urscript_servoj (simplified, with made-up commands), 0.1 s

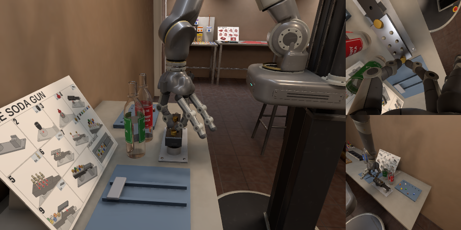R joints 6 28 40 130 -44 37 -101, 407 199 133, 0 0 -100, -89 46 0, 6, tips 0 -16 176, 30 125 157, 0 14 178, -30 125 157. Torso joints 761. Base. Camera 298 879 451, 15 -91 -39, -98 -17 2
servoj([0.1122, 0.4889, 0.7040, 2.2759, -0.7757, 0.6507, -1.7655])
rq_move(244)
set_thumb([0.000, -0.016, 0.176])
set_index([0.030, 0.125, 0.157])
set_middle([0.000, 0.014, 0.178])
set_ring([-0.030, 0.125, 0.157])
set_torso([0.761])
set_base([0.000, 0.000, 0.0000])

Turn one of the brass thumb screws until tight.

servoj([0.1896, 0.5288, 0.7944, 2.2750, -0.8760, 0.6861, -2.1639])
set_index([0.030, 0.125, 0.156])
set_middle([0.000, 0.015, 0.179])
set_ring([-0.030, 0.125, 0.156])
set_base([0.000, 0.000, -0.0003])
